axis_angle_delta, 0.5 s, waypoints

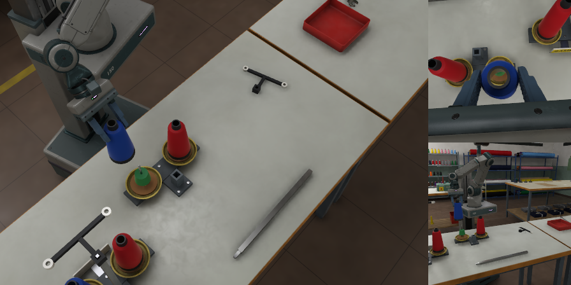R 403 -331 281, 57 -13 -81, -23 -97 0, 51. Base. Camera 911 -770 1264, -23 46 -86, 89 46 0

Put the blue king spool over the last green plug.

position: 5.4 -0.3 -3.7; rotation: -0.02 -0.08 -1.00 6.4; gripper: 4.1
base: 0.0 0.0 0.0
